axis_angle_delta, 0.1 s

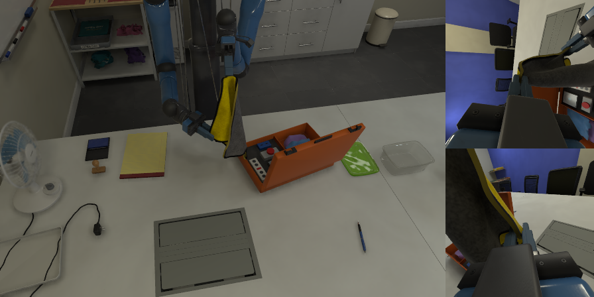R 578 -57 309, 71 69 -15, 70 -72 0, 15. L 516 16 546, 87 -11 -48, -48 6 -88, 6. Base. Camera 1443 -162 1182, -67 11 -74, 17 99 0

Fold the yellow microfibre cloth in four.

right position: 0.1 0.0 0.0; rotation: -0.82 -0.16 -0.56 0.1; gripper: 0.8
left position: 0.0 0.0 0.0; rotation: 0.54 -0.71 -0.45 0.1; gripper: 0.7
base: 0.0 0.0 0.0
